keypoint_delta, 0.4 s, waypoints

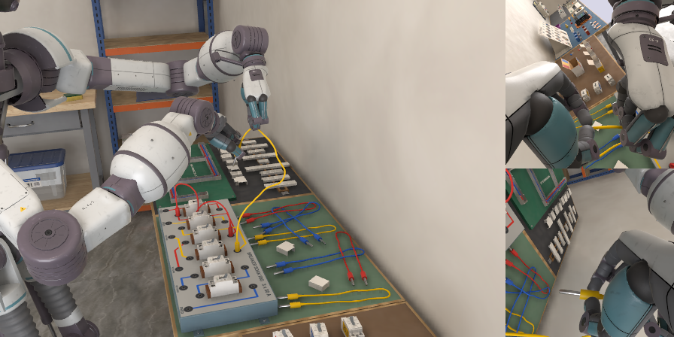R -47 530 1403, 66 72 22, -18 -14 97, 0, tips 23 43 132, 27 70 135, 9 54 80. L -10 468 1409, 0 100 -3, -24 3 97, 0, tips 24 -48 132, 28 -68 134, 9 -54 86. Base. Camera 843, -1 38 92, 100 4 0

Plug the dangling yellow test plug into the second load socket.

R463487510503497502503497502t504522489i505479487m500501498 L485495512498501509502500491t500511501i498488502m500500507 B500500500
